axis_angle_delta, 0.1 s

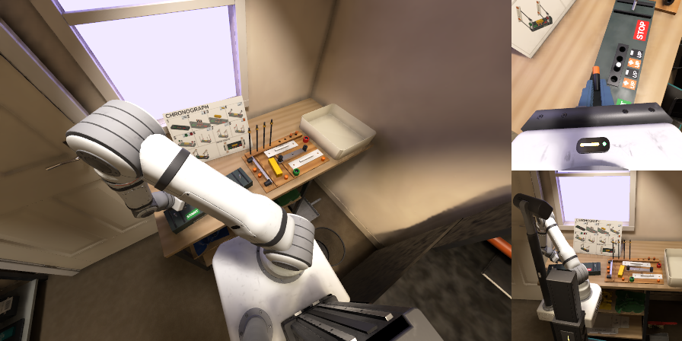R 440 249 89, 38 -54 -76, -82 -57 0, 12. Base. Head -23 54. Camera -9 122 776, 54 -23 -81, -39 -92 0

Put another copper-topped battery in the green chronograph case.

position: 0.1 -1.2 1.5; rotation: 0.82 0.56 -0.06 8.3; gripper: 0.0
base: 0.0 0.0 0.0
